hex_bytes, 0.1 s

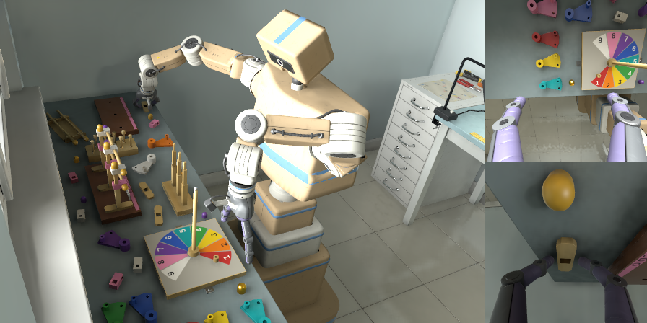R -362 1035 1834, -18 83 53, -95 0 -33, 38, tips 0 -28 146, 0 27 146. L 55 791 783, 0 100 0, -42 0 91, 126, tips 0 75 146, 0 -74 147. Base. Camera 1051, 5 58 81, 100 -9 0

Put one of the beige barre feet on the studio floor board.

800800800800800800B2A800800800800800800800800800800800800000800800800800800800800800800
